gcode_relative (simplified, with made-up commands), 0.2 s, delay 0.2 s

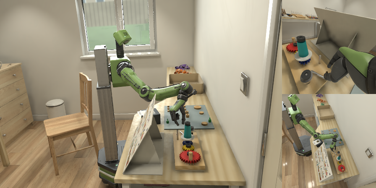R 345 -749 99, 12 -36 -93, -95 -31 0, 10, tips 15 29 124, 15 64 125, 6 44 74, -10 40 66. Base. Camera -3 -2004 737, 10 94 -32, 99 -12 -6

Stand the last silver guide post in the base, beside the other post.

G91 G1 X0.0 Y0.0 Z0.0 A0.0 B0.0 C0.0 S10.3
M100 (base) 0.0 0.0 2.4
